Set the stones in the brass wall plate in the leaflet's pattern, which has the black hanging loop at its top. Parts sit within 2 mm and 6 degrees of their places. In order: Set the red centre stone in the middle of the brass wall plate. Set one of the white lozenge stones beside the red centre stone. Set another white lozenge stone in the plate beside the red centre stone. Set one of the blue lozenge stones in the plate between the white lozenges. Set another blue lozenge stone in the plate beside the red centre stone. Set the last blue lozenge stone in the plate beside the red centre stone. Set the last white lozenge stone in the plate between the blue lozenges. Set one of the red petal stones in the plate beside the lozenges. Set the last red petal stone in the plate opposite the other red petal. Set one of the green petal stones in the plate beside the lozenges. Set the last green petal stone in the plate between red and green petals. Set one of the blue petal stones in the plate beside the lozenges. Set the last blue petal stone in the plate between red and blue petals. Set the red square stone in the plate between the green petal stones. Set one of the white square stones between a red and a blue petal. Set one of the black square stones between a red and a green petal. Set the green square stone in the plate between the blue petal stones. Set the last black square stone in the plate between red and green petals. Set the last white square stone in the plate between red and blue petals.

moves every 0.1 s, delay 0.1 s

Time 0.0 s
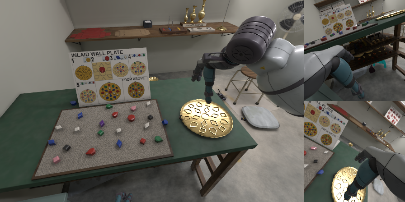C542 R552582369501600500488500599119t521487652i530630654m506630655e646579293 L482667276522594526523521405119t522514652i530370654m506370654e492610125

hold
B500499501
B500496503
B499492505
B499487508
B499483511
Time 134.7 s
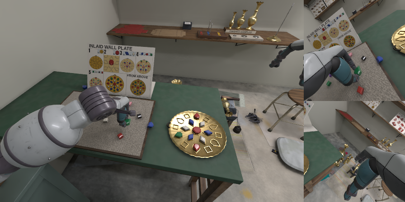C542 R639570380500600500488500599119t521487652i530630654m506630655e674534246 L469622358501600503502503400009t521465653i524426655m509445579e373603275

L496507506500481501500e516509509
L496512506500481501500e516509508
L496515505500483501500
L497515504500485501500
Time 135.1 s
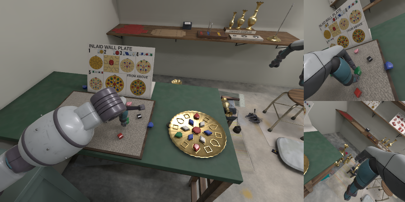C542 R639570380500600500488500599119t521487652i530630654m506630655e674534246 L467626361500600503529503404009t521465653i524426655m509445579e379608278

L498513503500489501500
L498510502500493501500
L499506501500496501500t502490498i501510497
L499504500t502494499i501506498
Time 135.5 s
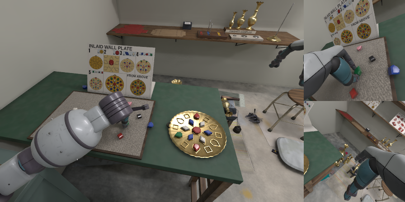C542 R639570380500600500488500599119t521487652i530630654m506630655e674534246 L466630362499600504541504409009t521465653i524426655m509445579e383611278

L500504500t501495499i500505498m500500501
L500506500m500500502
L500506500
L500506500t501496499i501504499
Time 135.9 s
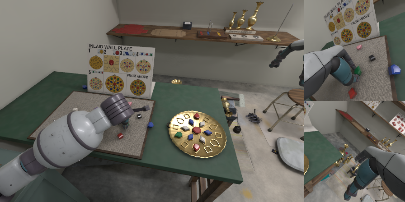C542 R639570380500600500488500599119t521487652i530630654m506630655e674534246 L466632362499600503541504409010t522466653i524426655m509445580e383612278

L500504500t500499500i500502500m500500499
Lt500501500i500499500
hold
Lt500501500
Lt500501500i500499500
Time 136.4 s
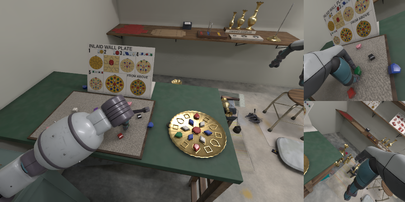C542 R639570380500600500488500599119t521487652i530630654m506630655e674534246 L466633362499600503541504409012t522467653i524424655m509445579e383612277

Lt500504500i499497500
Lt500508500i499491500m500500502
Lt500509500i499490500m500503505
Lt500508500m500501509
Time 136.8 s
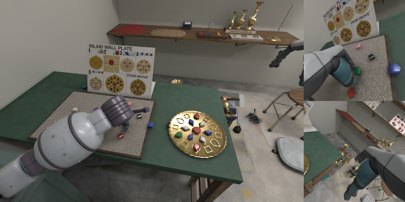C542 R639570380500600500488500599119t521487652i530630654m506630655e674534246 L466633362499600503541504409021t522473653i523417655m509445581e383612277

Lm500500505
Lm500499508
L500497500t500501500
L500492500m500501504
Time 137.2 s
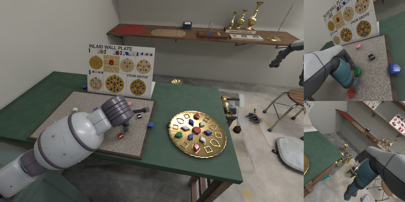C542 R639570380500600500488500599119t521487652i530630654m506630655e674534246 L466633362499600503541504409027t522477653i523413655m509446591e383612277

L500486500t500497500m500499502
L500484500t500495500e499492508
L500489500499504500500t500494500
L500496500499508500500t500499500i500501500m500500501
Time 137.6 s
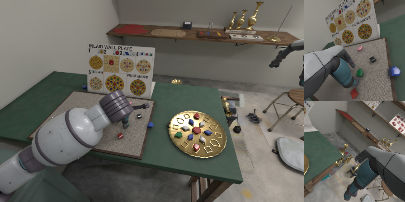C542 R639570380500600500488500599119t521487652i530630654m506630655e674534246 L466627362499600503539504408023t522473653i523413655m509445592e382609279

L500499501500512500500t500497500
L500500501500516500500i500504499m500501500
L500500501500519500500t500499500i500501500m499500500
L500500501500520499500t500499500m499500500
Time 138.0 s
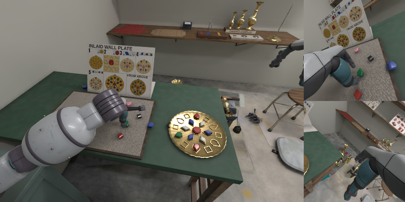C542 R639570380500600500488500599119t521487652i530630654m506630655e674534246 L466627362499600503518503402020t522471653i523416655m509446593e377606277

L500500501500520499500i500498500m500499500
L500501501500520499500e481487490
L500501502500520499500
L500500502500520499500
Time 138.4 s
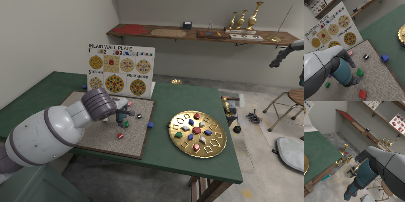C542 R639570380500600500488500599119t521487652i530630654m506630655e674534246 L466628363500600503489503401021t522471653i523414655m509445593e369601273

L500500501500520499500
L499500501500520499500
L500500501500520499500
L500500502500520499500
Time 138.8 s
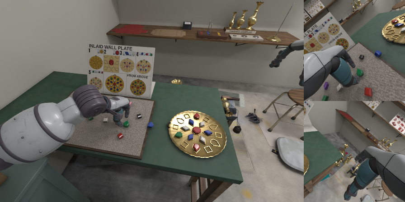C542 R639570380500600500488500599119t521487652i530630654m506630655e674534246 L466627363501600503457503410021t522471653i523414655m509445593e365596271

L500501502500520499500
L500501502500520499500
L500501502500519500500
L500500501500519500500
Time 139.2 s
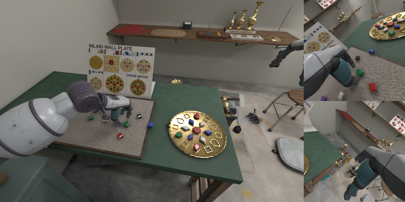C542 R639570380500600500488500599119t521487652i530630654m506630655e674534246 L467628364501600503433503426021t522471653i523414655m509445593e362592271

L500500501500520499500
L500500502499520499500e499490507
L500501502499520500500
L500500502500520500500
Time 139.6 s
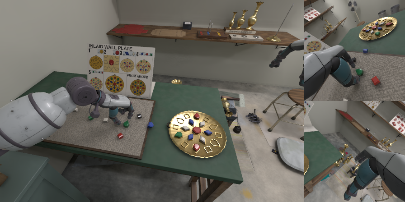C542 R639570380500600500488500599119t521487652i530630654m506630655e674534246 L467628364502600502416503446021t522471653i523414655m509445593e362589274

L501501502500519500500
L500500502499519500500
L500500501499517500500
L501500501499515500500
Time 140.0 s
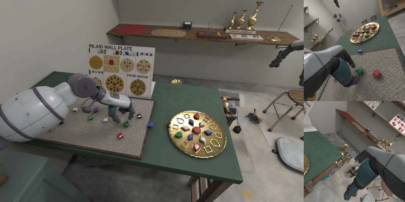C542 R639570380500600500488500599119t521487652i530630654m506630655e674534246 L467628365503600501404504471021t522471653i523414655m509445593e364588278

L501501501499511500500
L500500501500507500500
L500500500500503500500
hold
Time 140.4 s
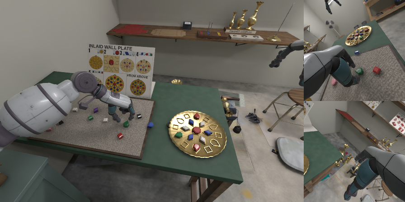C542 R639570380500600500488500599119t521487652i530630654m506630655e674534246 L467628365504600501402504482021t522471653i523414655m509445593e366588280

hold
L500500500500501500500
hold
hold
L501503499500499500500
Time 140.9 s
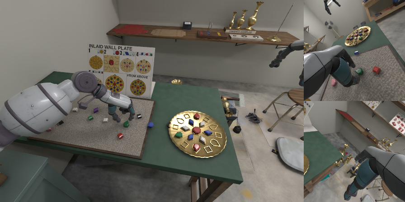C542 R639570380500600500488500599119t521487652i530630654m506630655e674534246 L467628365504600501401504483021t522471653i523414655m509445593e366588280

L503506498
L503510497
L502511498
L501510499
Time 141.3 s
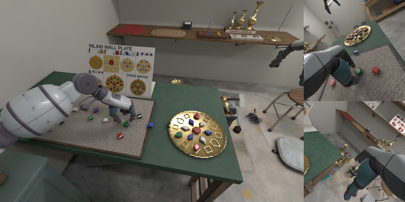C542 R639570380500600500488500599119t521487652i530630654m506630655e674534246 L468631364504600501402504482021t522471653i523414655m509445593e367590279

L501506500t500498500i500501500
L500504500t500495500i500504500
hold
Lt499495500i500504500
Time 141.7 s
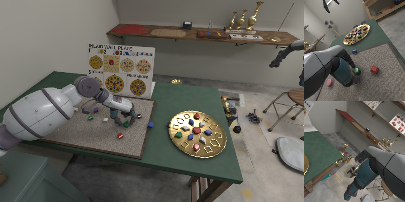C542 R639570380500600500488500599119t521487652i530630654m506630655e674534246 L468633364504600501402504482018t522469653i523416655m509445593e367591279

Lt499495500i500504500
Li500504500
Lt500495500i501504500
L501498500t500494499i501505500
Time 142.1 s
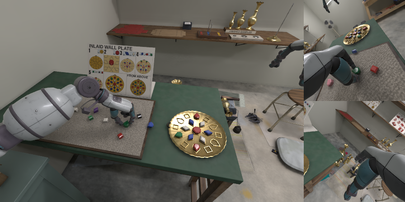C542 R639570380500600500488500599119t521487652i530630654m506630655e674534246 L468633364503600501402504482012t521465654i523420655m509445593e367591279

L501494500t500494499
L500488500t500497499i500502499
L499485500t501494498i501507498m500501498
L500489500t501489497i501511496m500501496
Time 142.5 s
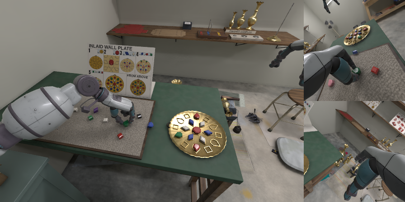C542 R639570380500600500488500599119t521487652i530630654m506630655e674534246 L468630364504600501402504482009t521463653i524421655m509445593e367589279

Lt501488497i501512497
Lm500500496
Lm500500496
L501499500499499500500m500500496
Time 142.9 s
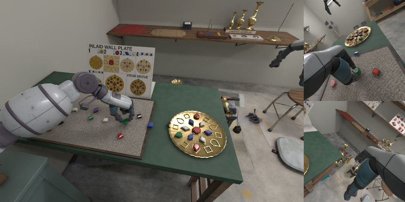C542 R639570380500600500488500599119t521487652i530630654m506630655e674534246 L468628364504600501402504482008t521462653i523423655m509446588e367589280

L508495500499496500500m500500496e501496504
L517492501500492500500
L527493503500488500500m500500496
L535498503500485500500
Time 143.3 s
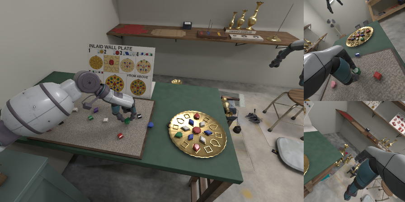C542 R639570380500600500488500599119t521487652i530630654m506630655e674534246 L475626365503600500404503472008t521462653i523423655m509446583e369589283

L541499503500482499500t502489497m500500496
L543499504500481499500
L544500504501481499500m500499498
L544500504501481500500
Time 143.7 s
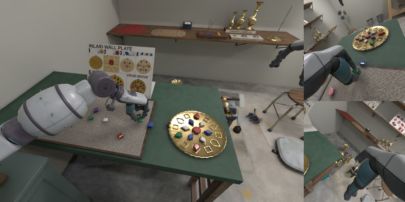C542 R639570380500600500488500599119t521487652i530630654m506630655e674534246 L490626366504600500413503450008t521462653i523423655m509446579e378593289

L544500503501480500500e531512518
L544499504501480499500e534512518
L544500503501481499500
L544501503500481499500
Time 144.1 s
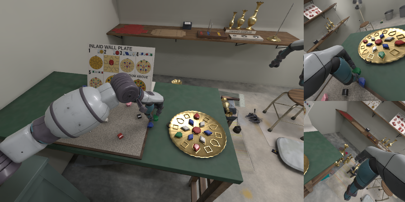C542 R639570380500600500488500599119t521487652i530630654m506630655e674535246 L508626368504600501431503428008t521462653i523423655m509445579e392599297

L544500504501480500500
L543500504501481500500
L539505503501483500500e544511513
L532510502501485500500e537510509
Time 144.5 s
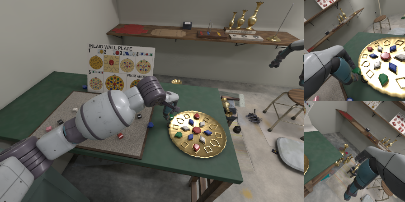C542 R639570380500600500488500599119t521487652i530630654m506630655e674535246 L526626370505600502454504411008t521462653i523423655m509445579e411604303

L523511501501489500500
L515510501500493500500
L508506501500496501500
L504503500
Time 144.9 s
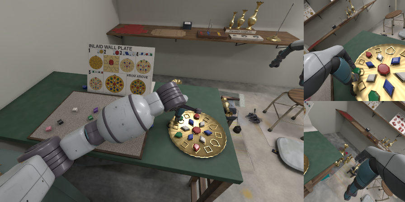C542 R639570380500600500488500599119t521487652i530630654m506630655e674534246 L535630371504600502467504406008t521462653i523423655m509445579e421607305

L501501500501499500500
hold
hold
hold
